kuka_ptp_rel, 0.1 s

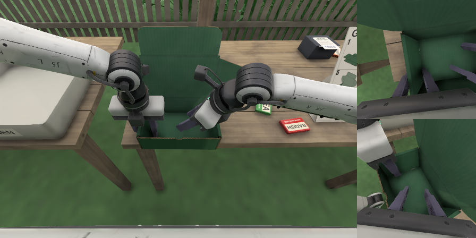R joints 72 41 -80 120 -116 65 24, 448 -26 850, 30 44 -85, 82 -57 -1, 54. L joints 109 27 -120 112 -86 63 81, 417 101 823, 8 0 -100, -1 -100 0, 38. Torso joints 300. Base. Head 0 53. Camera 145 0 1260, 60 0 -80, 0 -100 0

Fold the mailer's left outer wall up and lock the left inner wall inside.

R: PTP_REL {A1 -0.77, A2 0.44, A3 1.10, A4 0.62, A5 -0.61, A6 -2.78, A7 -0.78}
R: GRIP(28.4)
L: PTP_REL {A1 0.01, A2 0.48, A3 -0.18, A4 0.22, A5 -0.24, A6 -0.11, A7 -0.16}
L: GRIP(20.3)
